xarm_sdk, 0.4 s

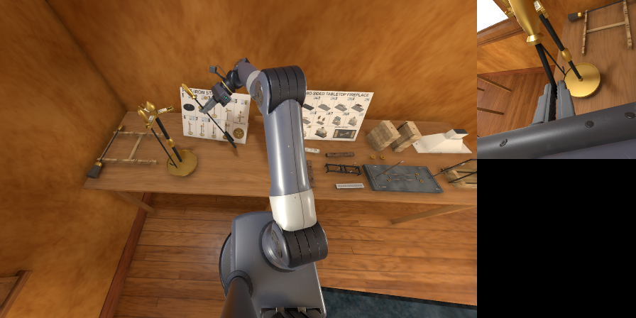R 569 308 366, -38 74 -55, 93 31 -21, 6. Base. Head 0 57. Camera 26 169 835, 53 -1 -85, 0 -100 1
arm.set_servo_cartesian([568.7, 308.4, 366.1, -159.3, -53.8, 91.7])
arm.set_gripper_position(49)
base.move(0.0, 0.0, 0.0)
head.move(-0.1, 57.3)

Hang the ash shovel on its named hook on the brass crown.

arm.set_servo_cartesian([561.3, 392.2, 365.0, -168.5, -79.4, 108.5])
arm.set_gripper_position(0)
base.move(0.0, -0.3, 0.0)
